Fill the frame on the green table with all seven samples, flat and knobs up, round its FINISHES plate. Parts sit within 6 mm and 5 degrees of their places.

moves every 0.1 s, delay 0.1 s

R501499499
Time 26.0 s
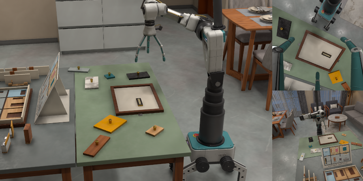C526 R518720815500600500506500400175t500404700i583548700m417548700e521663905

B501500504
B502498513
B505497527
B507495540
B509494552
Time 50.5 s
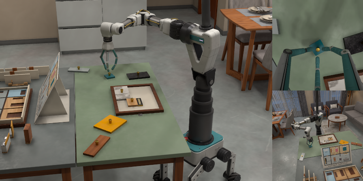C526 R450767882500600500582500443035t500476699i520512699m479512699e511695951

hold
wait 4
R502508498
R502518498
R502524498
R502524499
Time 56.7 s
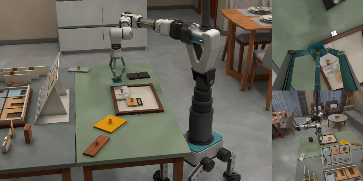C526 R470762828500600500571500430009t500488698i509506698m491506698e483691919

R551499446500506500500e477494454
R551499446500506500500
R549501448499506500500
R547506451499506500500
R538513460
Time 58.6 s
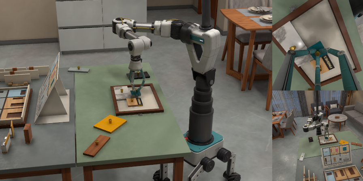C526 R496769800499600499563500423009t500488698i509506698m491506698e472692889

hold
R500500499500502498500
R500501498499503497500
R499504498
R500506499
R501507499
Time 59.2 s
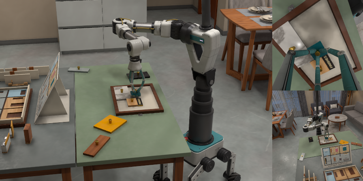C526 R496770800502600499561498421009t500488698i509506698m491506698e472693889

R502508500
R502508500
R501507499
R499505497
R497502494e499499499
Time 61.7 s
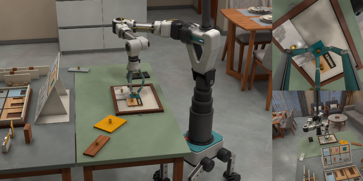C526 R493766800502600498561498421034t500476699i520512700m480512700e472691891

R462481546e517493555
R456491552
R453496555
R452498556
R452499556501500501500
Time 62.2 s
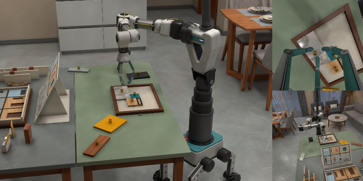C526 R475762820503600498561497421035t500476699i520512700m479512700e480690913

R452499557
R452499556
R452499556
R452498556
R452498556
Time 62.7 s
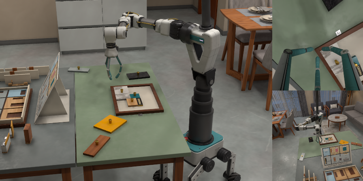C526 R455762842502600498561497421035t500476699i520512700m479512700e489692928

R452498556
R452499556
R452499556501500502500
R452499557
R453498557
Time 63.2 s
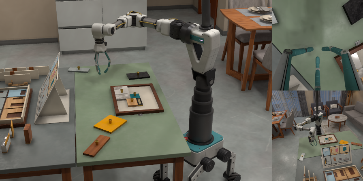C526 R435762864502600499561498421035t500476699i520512700m479512700e494693935

R453498557
R453498556
R452499556e494497495
R452499556
R452498556
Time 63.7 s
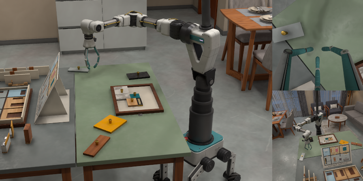C526 R415762886501600499561498421035t500476699i520512700m479512700e494693935

R453498555
R455501554
R458504549501500502500
R468510539
R478514527
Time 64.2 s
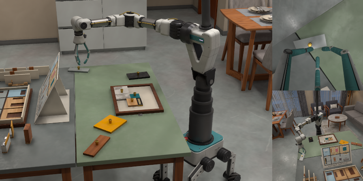C526 R396764906501600499561498421035t500476699i520512700m479512700e487693926

R489511515
R496506507501500501500
hold
hold
hold
hold
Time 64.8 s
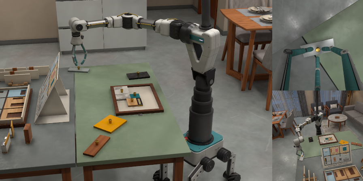C526 R393767910500600500561500421035t500476699i520512700m479512700e486694924

hold
hold
R502498499
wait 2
R503507498e496500495
R503516498
R503522499
R503522499
R503516500
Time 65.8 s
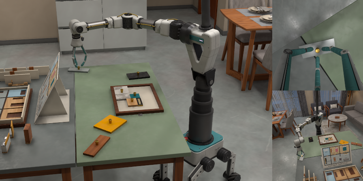C526 R393772910500600500561500421035t500476699i520512700m479512700e486694924

hold
hold
hold
hold
Rt500502500i497498500m503499500
Rt500508500i492496500m508496500
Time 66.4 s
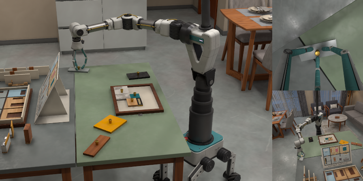C526 R393776910500600500561500421035t500476699i520511700m479512700e486695924

Rt500512500i490495500m510494500
Rt500505500i495497500m505497500
Rt500504500i497498500m504498500
Rt500504499i494496498m506497498
Rt500509498i489494496m511494496
Rt500509497i488493495m511493495
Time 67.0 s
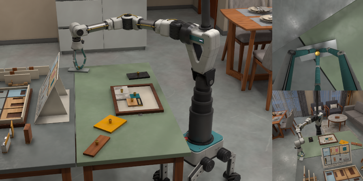C526 R393776910500600500561500421010t500488699i510506699m491506699e486695924

R502496499t500508497i490494496m509494496
R502487499t500506498i492495497m507495497
R503476497t500505498m507496497
R508464489500502500500
R515457478500504500500
R524463462501509500500t500507498i491494496m508495497
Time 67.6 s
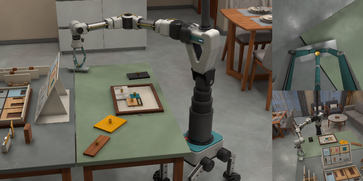C526 R394769908500600500561500421010t500488699i510505699m491506699e487693926

R532474448501513500500t500508497i489494495m510494496
R537486439500516500500i489493495
R539493435500517500500e504498505
R540496435499517499500t500509497i488492495m511493495e501497501
R541497434499517499500m512492495
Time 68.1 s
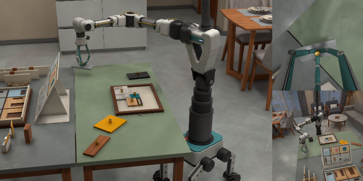C526 R406762888499600501545501411009t500488699i509505699m491506699e490692930

R541498434499517499500
R540498433500518500500i487492495
R540498434500518500500
R540497434500518500500
R540497434499517499500
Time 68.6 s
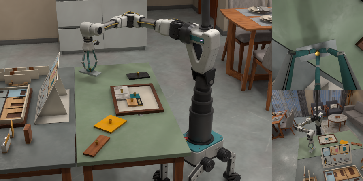C526 R422762862499600501523501403009t500488699i509505699m491505699e487692926

R540498434499517499500e485497477
R540498434499518499500e483496472
R540498434500518500500e483494470
R540498434500518500500
R540498434500517500500
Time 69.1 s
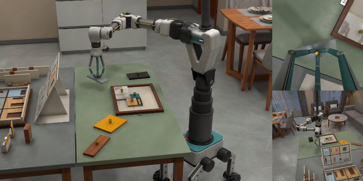C526 R437762836500600501499501400009t500488699i509505699m491505699e481690915

R540498434499517500500
R540498434499517500500
R540498435499518500500e484496454
R540498435500518500500
R540498435500518500500
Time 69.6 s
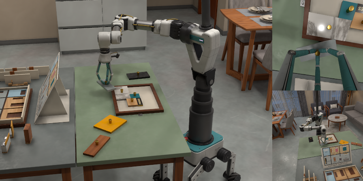C526 R453762809500600500475500403009t500488699i509505699m491505699e474689896

R540497434500518500500i488492495m511493496
R540497434499518500500e491499441
R539498434499517500500e494499441
R538503437499516500500e497499442
R535508443499515500500e500502446
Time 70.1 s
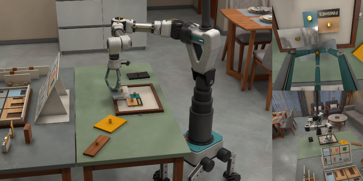C526 R468762783500600501452501412009t500488699i509505699m491505699e470688872

R528515457t500508497i489493495m510493495
R518519472500506500500t500508498m510494496
R510516486
hold
hold
